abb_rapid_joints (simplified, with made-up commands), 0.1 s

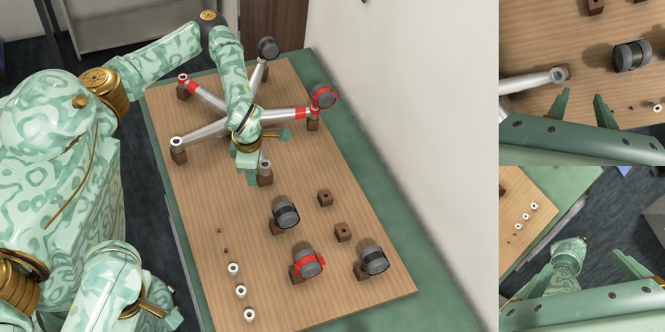R joints 122 60 -71 131 -111 141 -156, 332 -244 306, 0 0 -100, 0 -100 0, 110. L joints 108 59 -98 126 118 -104 104, 438 249 125, 10 4 -99, 6 -100 -4, 44. Torso joints 253. Base. Camera 577 -526 1189, -11 59 -80, 98 20 1
T_ROB_R: MoveAbsJ [122.2,60.4,-71.2,131.1,-111.1,141.0,-156.4], v10, fine, tool0;
T_ROB_R: g_MoveTo 110.0;
T_ROB_L: MoveAbsJ [108.4,58.7,-98.0,126.1,117.9,-104.2,103.5], v10, fine, tool0;
T_ROB_L: g_MoveTo 44.3;
Set_torso [253.2];
Set_base [0.0,0.0,0.0];

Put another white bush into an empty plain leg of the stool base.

T_ROB_L: MoveAbsJ [106.8,51.5,-98.6,127.6,119.4,-102.3,106.7], v300, fine, tool0;
